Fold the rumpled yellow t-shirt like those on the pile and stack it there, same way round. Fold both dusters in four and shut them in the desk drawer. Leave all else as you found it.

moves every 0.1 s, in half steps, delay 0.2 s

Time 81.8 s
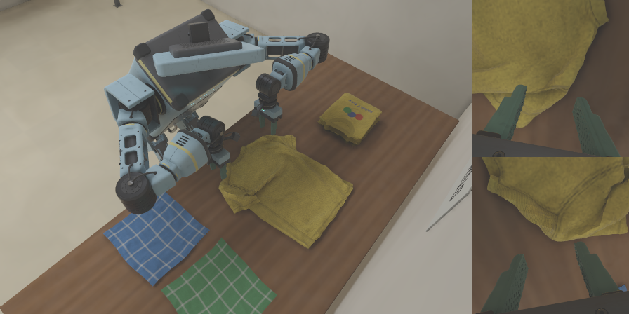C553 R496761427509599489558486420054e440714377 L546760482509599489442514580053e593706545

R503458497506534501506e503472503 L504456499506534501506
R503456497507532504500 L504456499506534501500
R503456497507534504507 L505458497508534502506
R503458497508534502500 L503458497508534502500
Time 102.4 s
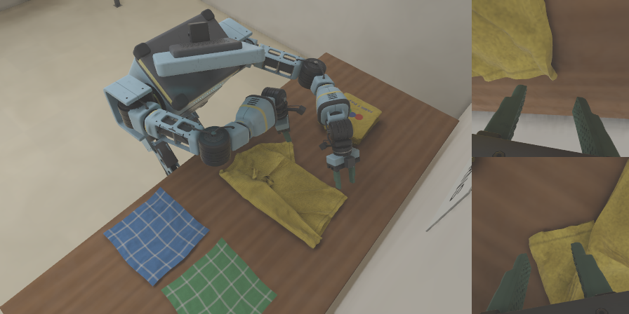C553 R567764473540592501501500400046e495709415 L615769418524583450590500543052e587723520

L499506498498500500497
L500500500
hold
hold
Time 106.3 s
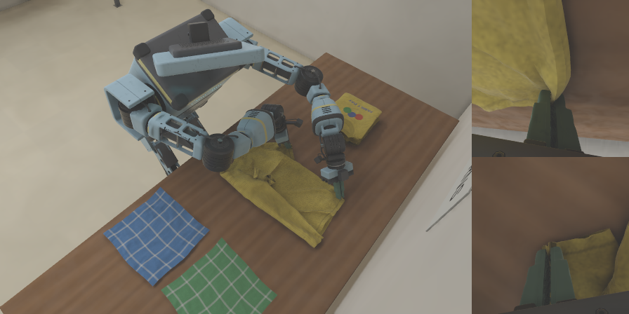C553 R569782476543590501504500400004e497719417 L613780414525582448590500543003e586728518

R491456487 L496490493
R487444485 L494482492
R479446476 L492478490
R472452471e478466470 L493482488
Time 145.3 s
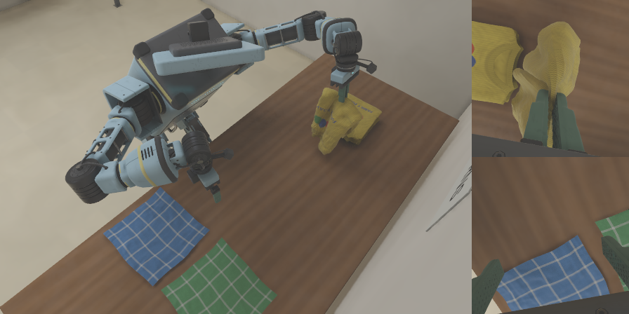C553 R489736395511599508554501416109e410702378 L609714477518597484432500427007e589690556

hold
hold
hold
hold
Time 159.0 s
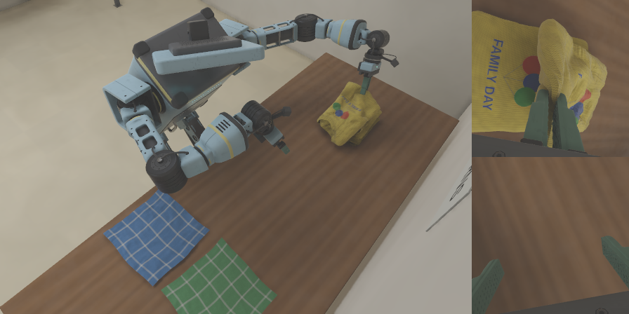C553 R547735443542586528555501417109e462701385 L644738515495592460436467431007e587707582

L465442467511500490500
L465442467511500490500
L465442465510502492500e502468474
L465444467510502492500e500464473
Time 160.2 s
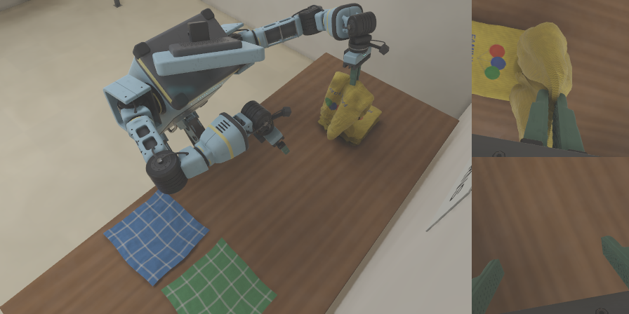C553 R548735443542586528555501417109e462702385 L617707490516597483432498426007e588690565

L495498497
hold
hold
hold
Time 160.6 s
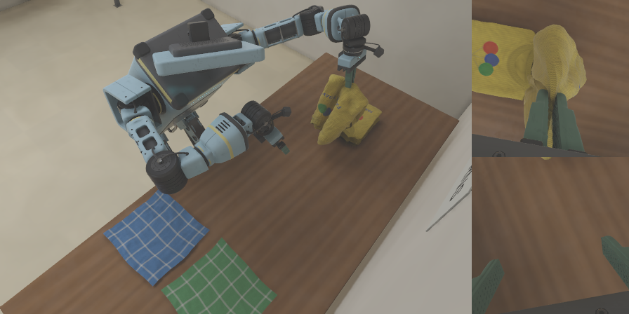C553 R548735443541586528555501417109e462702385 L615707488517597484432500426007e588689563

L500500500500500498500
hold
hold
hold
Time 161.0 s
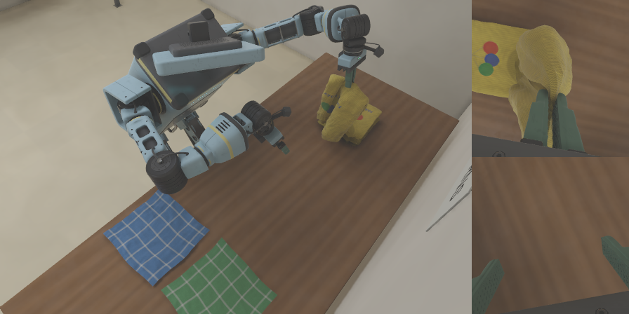C553 R548735443541586528555501417109e462702385 L615707488518597484432500426007e588689563

hold
hold
hold
hold
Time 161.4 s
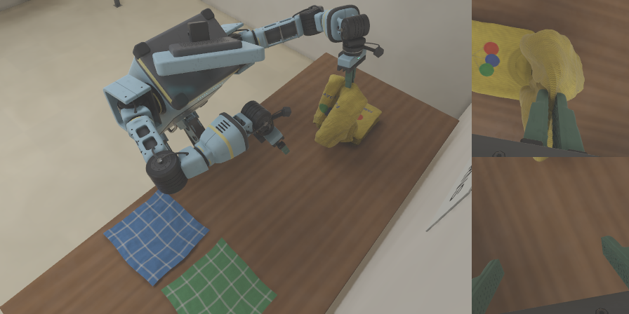C553 R548735443541586528555501417109e462702385 L615707488518597484432500426007e588689564

hold
hold
hold
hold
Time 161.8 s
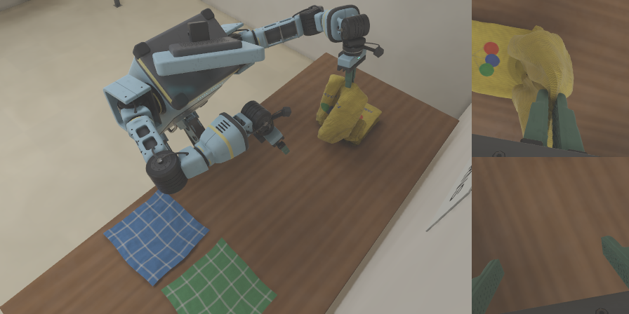C553 R548735443542586528555501417109e462702385 L615707488518597484432500426007e588689564

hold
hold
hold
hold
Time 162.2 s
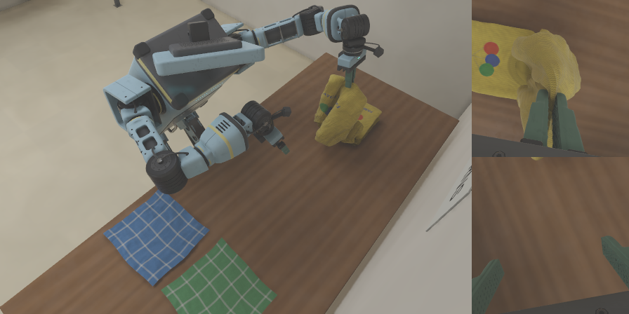C553 R548735443542586528555501417109e462702385 L615707488518597484432500426007e588689564

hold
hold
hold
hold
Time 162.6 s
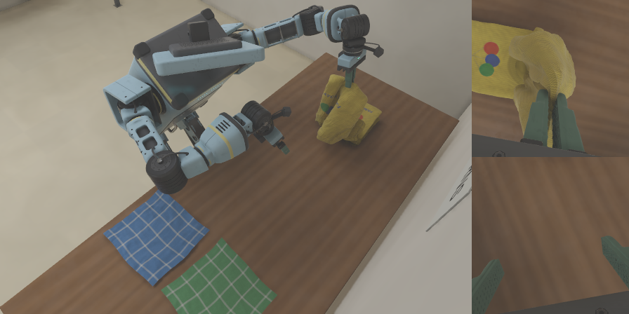C553 R548735443542586528555501417109e462702385 L615707488518597484432500426007e588689564

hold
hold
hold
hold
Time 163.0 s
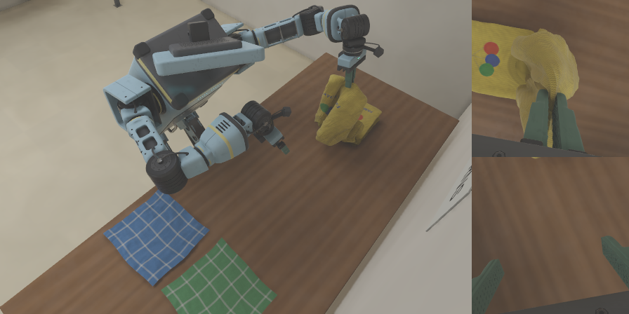C553 R548735443542586528555501417109e462702385 L615707488518597484432500426007e588689564

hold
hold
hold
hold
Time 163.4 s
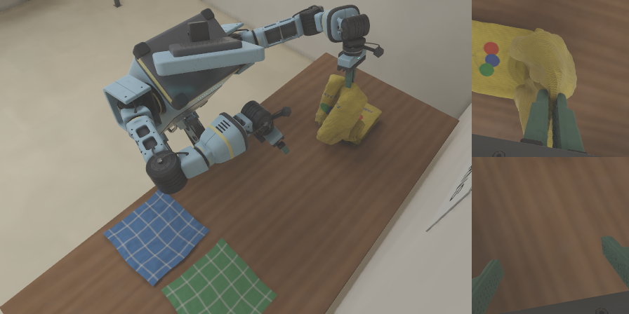C553 R548735443542586528555501417109e462702385 L615707488518597484432500426007e588689564

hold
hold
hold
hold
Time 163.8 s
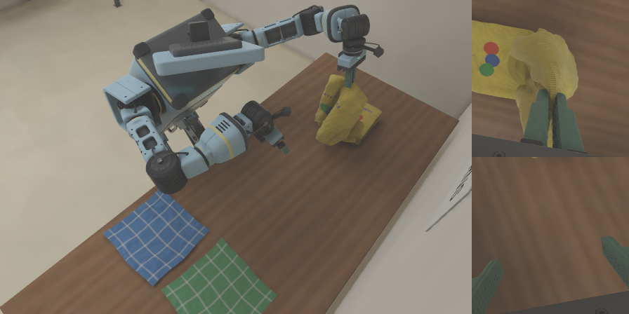C553 R548735443542586528555501417109e462702385 L615707488518597484432500426007e588689564

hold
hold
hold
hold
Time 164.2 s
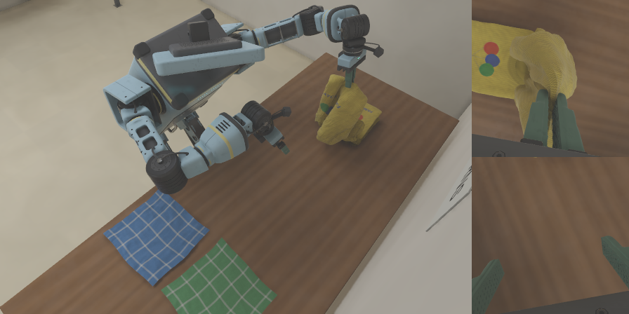C553 R548735443541586528555501417109e462702385 L615707488518597484432500426007e588689564

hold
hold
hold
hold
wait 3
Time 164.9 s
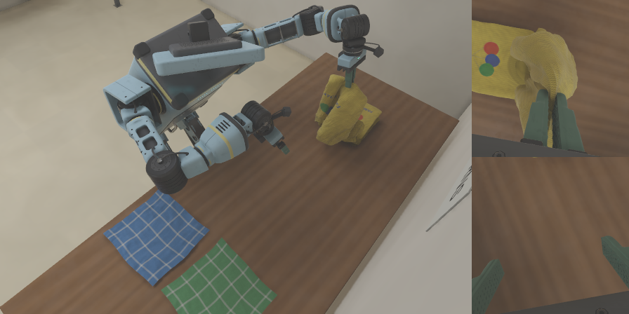C553 R548735443542586528555501417109e462702385 L615707488518597484432500426007e588689564

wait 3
R499500498500500502500 L500500500
R488498491 L495508495
R474496479500500502500 L490516491502500499500
R455496464497500505500e455492481 L483524486
R443496455496500507500 L476530480505500497500
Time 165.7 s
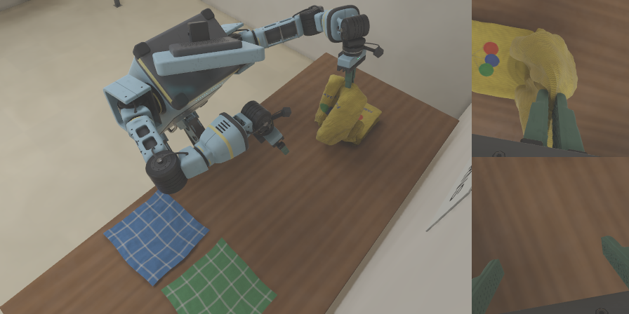C553 R545734441541587528555501417109e459702384 L614709487518597484432501426007e588689563

R440496452496502507500 L474534479
R440496452496502507500 L476534480503500497500
R440494452495500505500 L476534480503500497500
R441494455495500505500e439494487 L473534477505500497500
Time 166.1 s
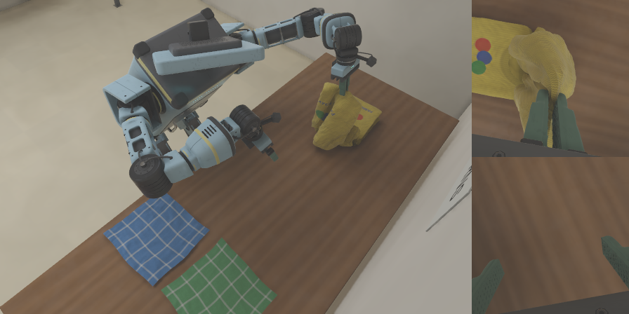C553 R534734432537589526554502416109e447701379 L609715484520597487432504426007e589691561

R446496458496502507500 L468538472505500497500e501498478
R451496463 L465542465505500495500
R455496466497500505500 L462544460503500495500
R457496467 L460546460505500497500
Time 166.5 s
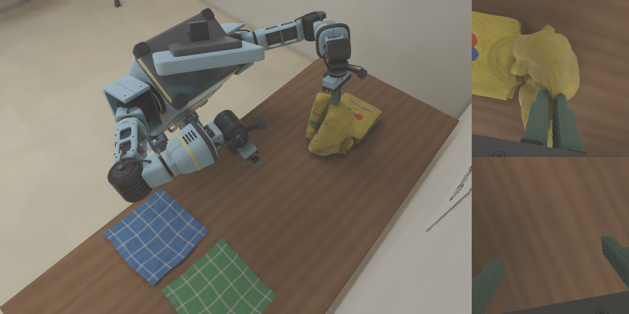C553 R521732422533592522554501416109e434701377 L603723478523597490433508427007e590691556

R458494469497500503500 L461544458505502497500
R456496469497500505500 L459546457503502495500
R457496467497500505500 L459546459503500495500
R459496467497500503500 L459546459505500497500
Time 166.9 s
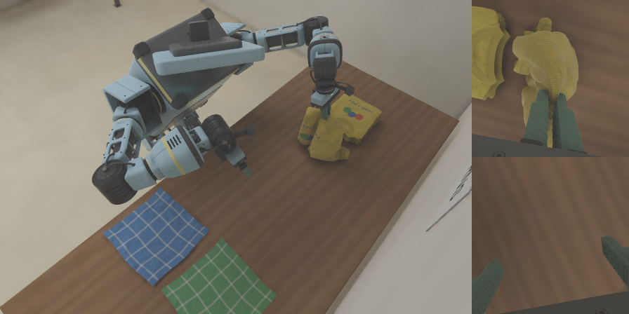C553 R511731415531593521554501416109e425702376 L594733468526596493432513427007e590693546

R458496469499500504500 L459546457505500497500
R458496469499500506500e458496504 L459546457505500495500
R458496469497500505500 L459546457e487506437
R456494469497500505500 L461546458503500497500
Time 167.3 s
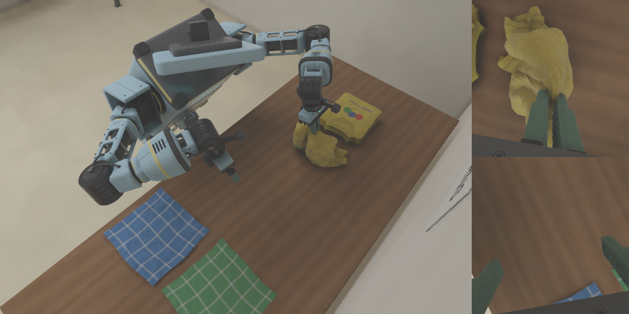C553 R502730408528594519554501416109e415702377 L585743459529596496433518428007e589696533

R456494469497500503500 L461544458503500495500
R457498467497500503500 L459546459505500495500
R459496467497500503500 L459546457505500497500
R458496469497500505500 L459546457505500497500
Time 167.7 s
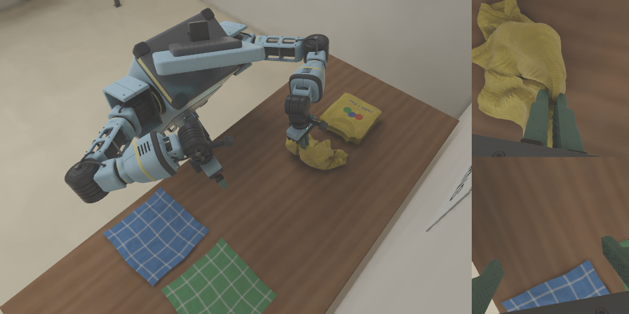C553 R492729401525595517554501416109e406703378 L576754450532595499434522428007e585698520

R460496470 L459546459505500495500
R462496470499500504500 L460546460505500495500
R467498474499500504500 L462548460505500495500
R475498475 L464548462506502493500
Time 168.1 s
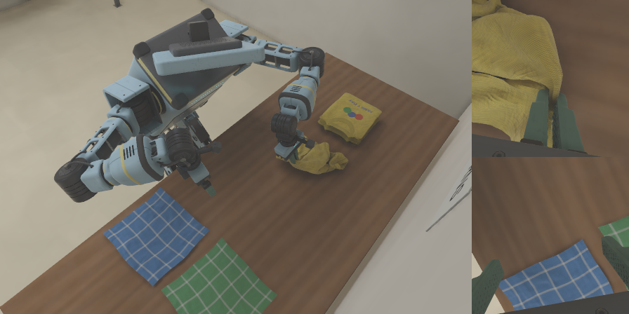C553 R483728394522596516554501416109e399705380 L567764440535594504435527429007e579704506

R482500481 L470540470506502493500
R489500487 L480528479505500495500
R495500495 L490514489
hold
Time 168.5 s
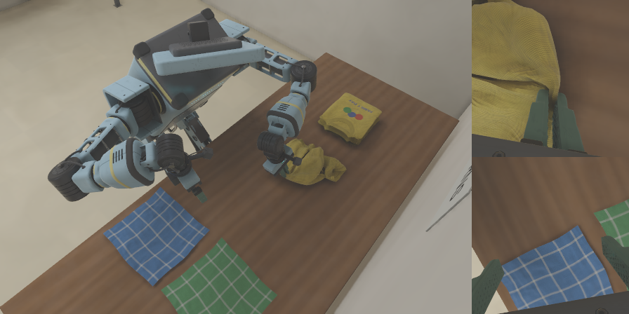C553 R478728390521597515554502416109e396706381 L560773433539592508436533431007e572709496

hold
R500500500 L500500500
hold
hold
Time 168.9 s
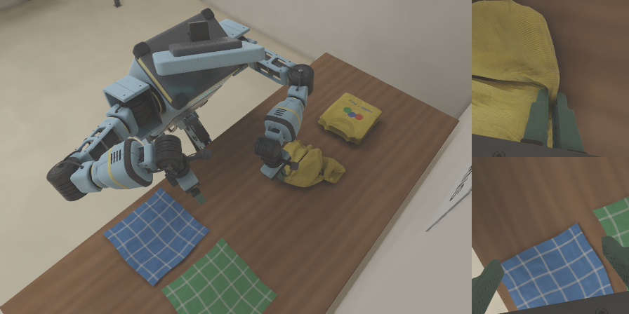C553 R478728389521597515554502416109e396706381 L560774432540591508436534431007e571709495

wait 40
L499500498500500500517
hold
hold
hold
hold
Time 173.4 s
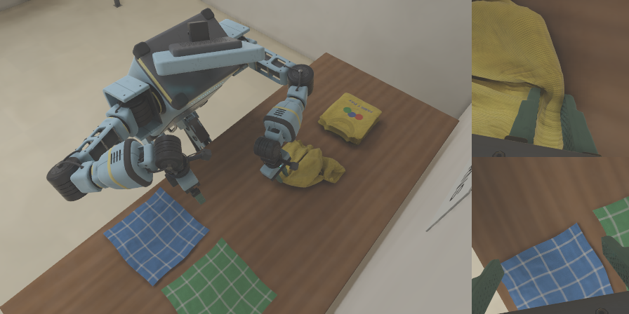C553 R478728389521597515554502416109e396706381 L559774432540591508436534431024e571709495

hold
R496500499 L499500498
R481504495500502498500 L494498492
R460510488501506496500 L486494488500500500503
R434518482503510495500 L483486484
R416522480504512493500 L484478482500500498503
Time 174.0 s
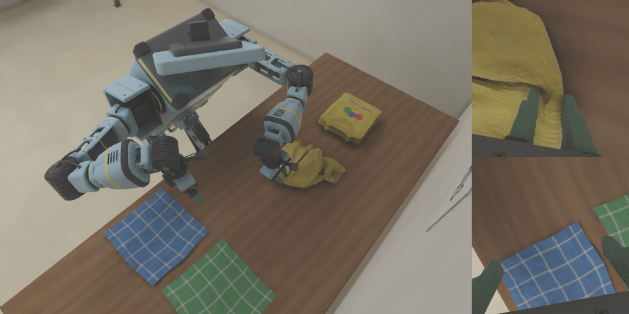C553 R474729388523596515552501415109e390707383 L558774430540591508436534431027e570709493

R408522482504512493500 L490468489
R407522484504512493500 L495462495500500500505
R407522486504512493500 L500460498
R407522486504512493500e424526576 L500460500500500500504
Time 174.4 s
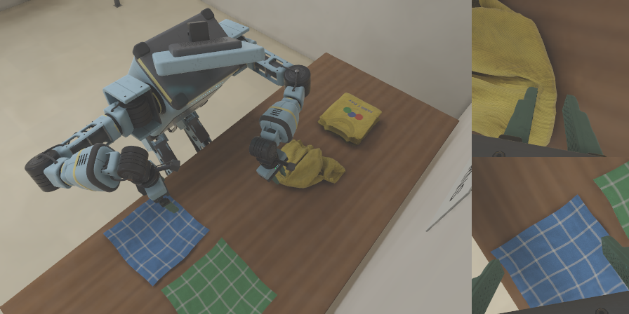C553 R452735384531594515543501410109e370712396 L556766428540591508436534431035e567706491

R407524484504512493500e434528577 L500458500e499470504
R407524486504512493500e442526578 L502460500500500502510
R409528492501512494500e450522580 L516460502499500506500
R410532499501512494500e454522586 L531464508498498510511
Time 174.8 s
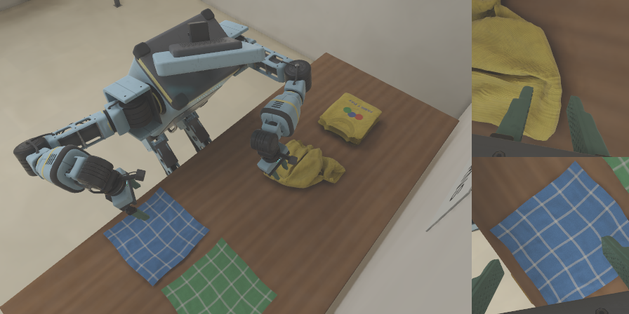C553 R433739381537592515536501407109e355718413 L556758427540591508436534431049e567700492

R411532501502510492500e464522582 L544462513495498513500
R411536503502510492500e470524581 L548462514494498515511
R410536505501510494500e478524575 L548464514494498515500
R410536505501510494500e482526574 L548464514494500515512
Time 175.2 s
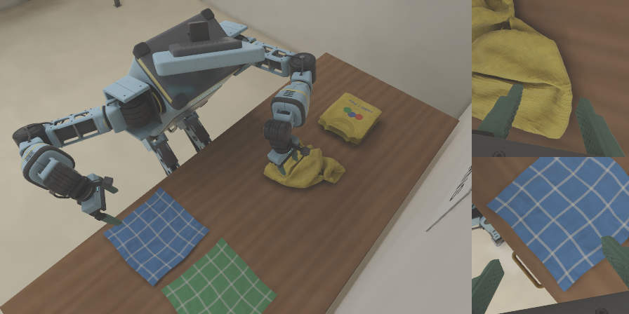C553 R414746381544589513528500404109e346723432 L564750430531595505434526429071e573698500

R410536505501510494500e488524565 L548464514494500515500
R410536505503510495500e492522558 L548462514496498516511
R410536505502510492500 L548462514496498516500
R410538505502510492500e495502546 L549462512494498515511
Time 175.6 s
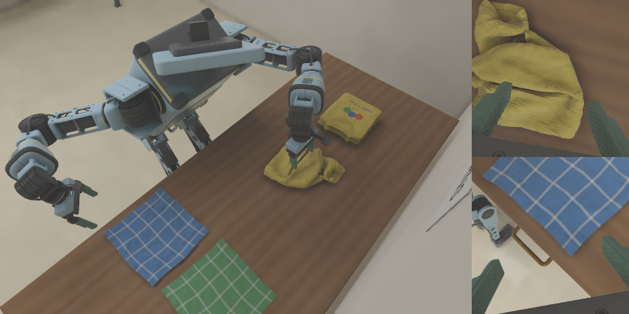C553 R394754382549586511520501402109e343729446 L575742433519598502432515428093e578696507

R410536505501510494500e495490538 L548462514494498515500
R414534506501510494500e495480530 L548464514494498515506
R429528505501508496500e496482524 L538470511497498512500
R450520502500506498500 L527480509498500508500
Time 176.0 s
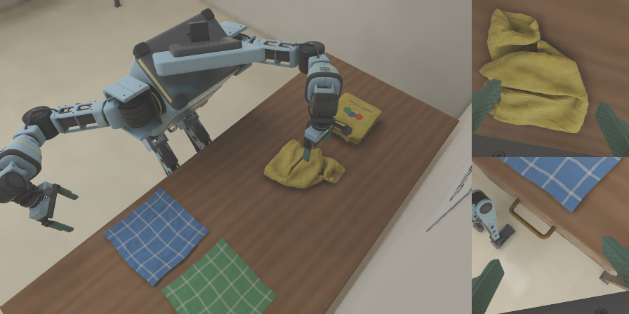C553 R374762383555583508513501401109e342728456 L585733436507600498432503427110e581695513

R475510500500504498500 L514488503
R492504500
hold
hold
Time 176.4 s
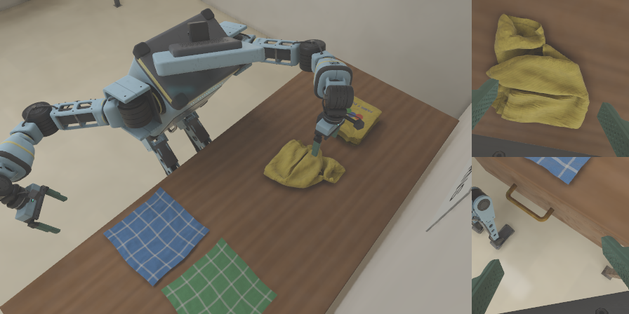C553 R367765384557582506510501400109e342727457 L589730437504600497432500427110e581694514

hold
hold
R517488496500502502500 L504508507500500500497
R534476494501504504500 L510516519500500500492
R553462492501506506500 L515526530
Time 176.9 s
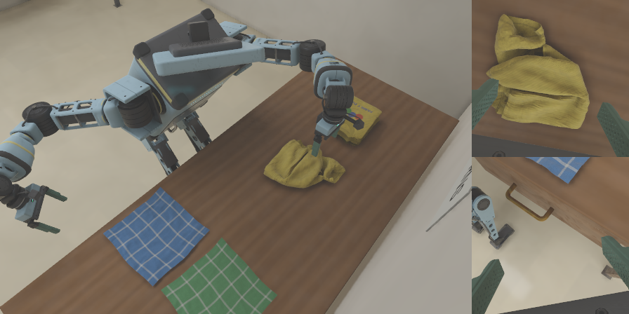C553 R369763383556583505509501400109e342727457 L590732438504600497432500427102e582694514

R568452490500510508500 L520532538500500500494
R575448489500510508500 L521534540
R575450489500510508500 L521534540500500500495
R573450489500510508500e501478469 L519534540
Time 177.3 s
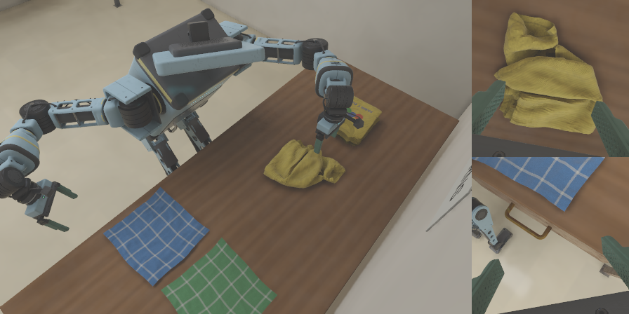C553 R382754381551586503503501400109e341721455 L593737445504600497432500427096e586698522

R575450489498510508500e503480462 L519534540500500500494
R579460488501512506500e504478458 L518530535
R585472490501514506500e507474452 L515526530500500502495
R587480490501516506500e511478447 L512528528
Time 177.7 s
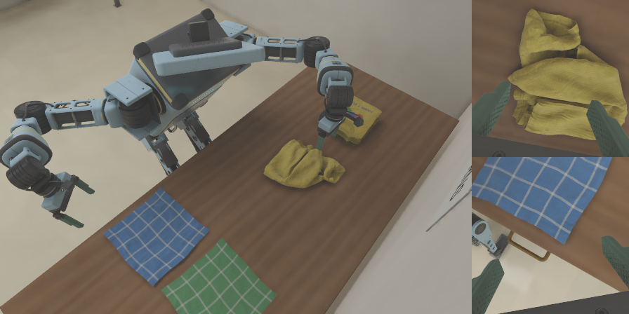C553 R401744379545589498493501400109e342716447 L598746455504600497432500427080e590702532

R587478490501518504500e514478442 L512524526500500500494
R587480490501518504500e518478436 L512526528
R589482491502516507500e524478426 L510526527500500500494
R589480491502516507500e532482417 L512524526
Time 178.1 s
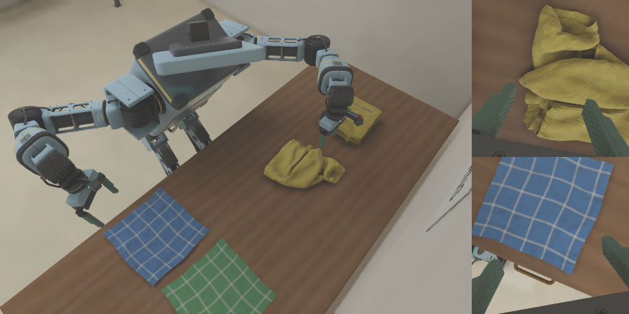C553 R418740377540591493481501402109e345711434 L600751460504600497432500427074e592705538

R589480491501518504500e542490413 L512524526500500500495
R589480491501518504500e549500409 L512526526
R584480492501516504500 L510526525500500500497
R568484492501514504500 L509520521
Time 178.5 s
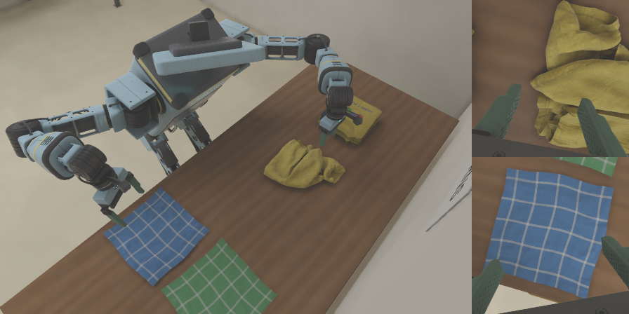C553 R438735375535593490469501405109e354709414 L603756466504600496432500427063e593708544

R548490495501510504500 L506514516
R525494498
hold
hold
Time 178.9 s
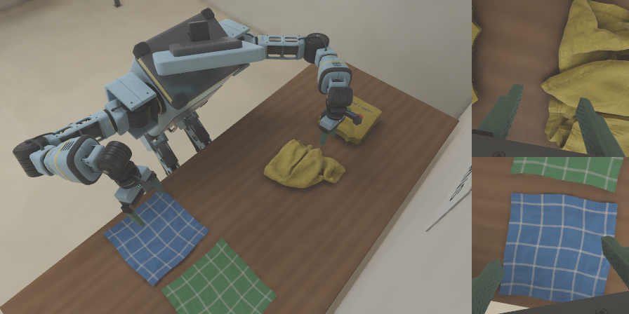C553 R449733373531594488462500408109e364709402 L604759469504600496432500427060e593709547

L500500500
hold
L500502500500506500500
L500504500502516500500
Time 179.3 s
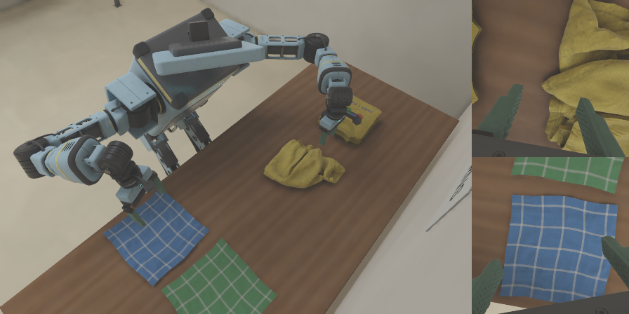C553 R449733374531594488462501407109e364709402 L604759469504600496432500427060e593709547

L500506502502526500500
L500506502500532500500
L500506502500534500500
L500508502502536500500
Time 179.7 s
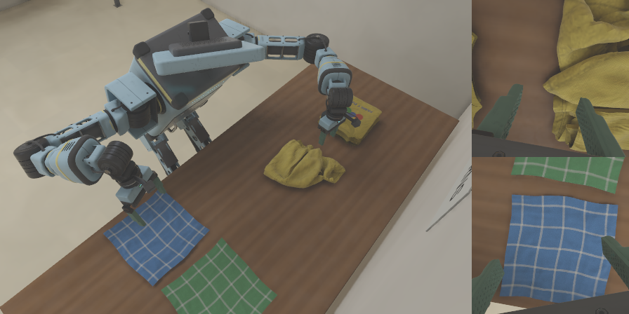C553 R449733374531594488462501407109e364709402 L604761469503600497418500443060e593710548

L500508500502536500500
L498508500500536500500
L498508501500536500500
L500508502500534498500
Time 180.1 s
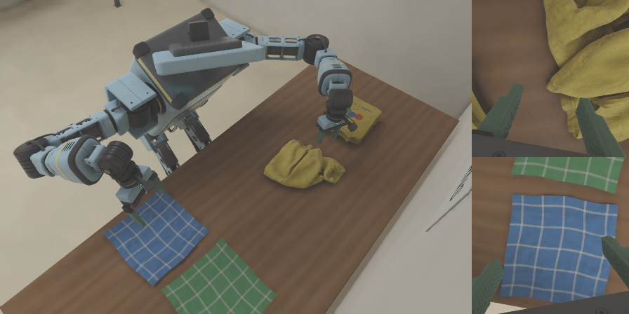C553 R449733373531594488462501407109e364709402 L604762469502600497407500464060e593711547

L500508502502534499500e500496502
L500508502502536500500
L500508502502536500500
L500508502500534500500
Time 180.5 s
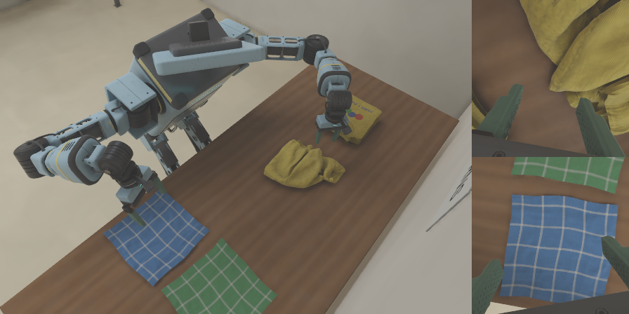C553 R449733374531594488462501407109e364710402 L604764470501600498400501491060e593711548

L500508500500534500500
L500508502502536500500
L498508501502536500500
L500508502500534500500
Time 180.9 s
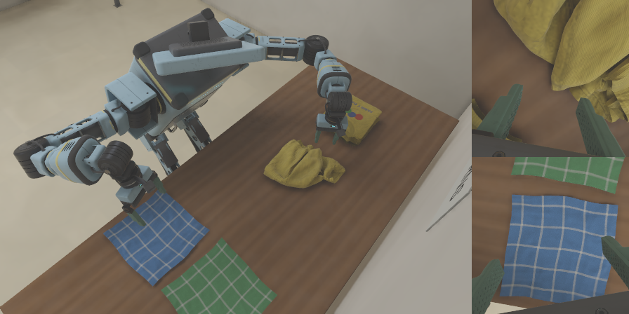C553 R449733374531594488462501407109e364710402 L604766470501600499402501518060e593712547

L500508502500536500500
L500508502502536500500
L500508500502534500500
L500510502502534500500
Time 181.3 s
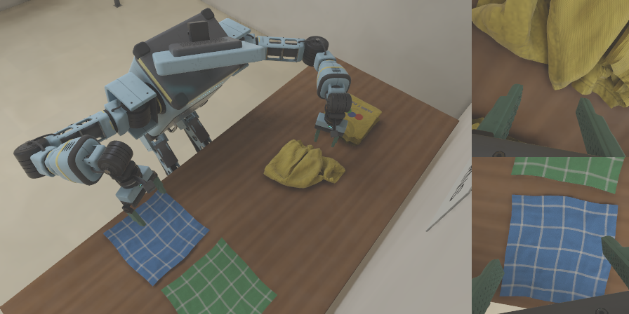C553 R449733374531594488462501407109e364710402 L603768471500600499410500544060e593714547

L500514502500532500500
L498522501500528500500
L496540499500518500500e500510500
L494554499500508500500
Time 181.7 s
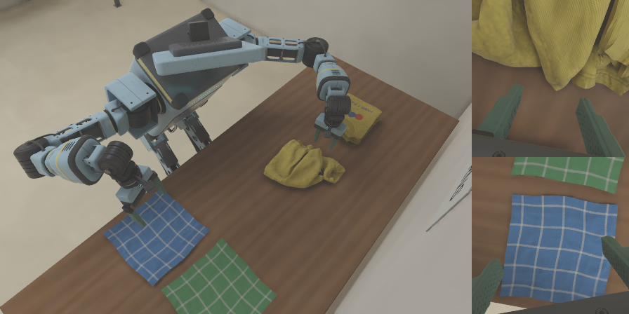C553 R449733374531594488462501407109e364710402 L603772471500600500424500566060e593715547

L496548499500504500500
L496534499
L498518500
L500506500
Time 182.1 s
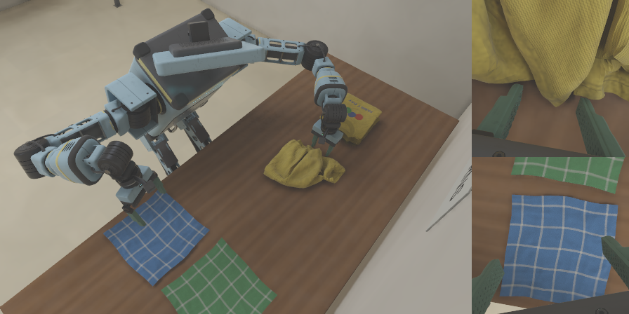C553 R449733374531594488462501407109e364710402 L602781471500600500426500568060e593719547

hold
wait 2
L500500500500500500490
L500500500500500500490
L500500500500500500490
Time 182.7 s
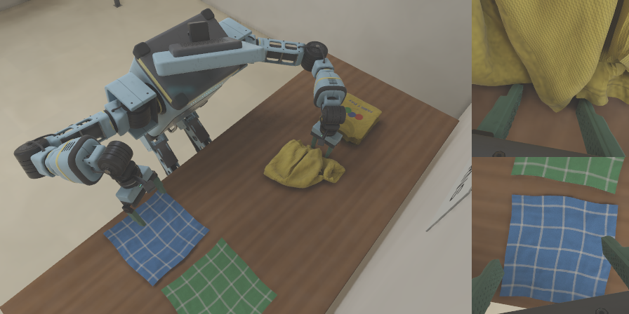C553 R449733374531594488462501407109e364710402 L602782471500600500426500568054e593719547

hold
hold
hold
L500500500500500500486
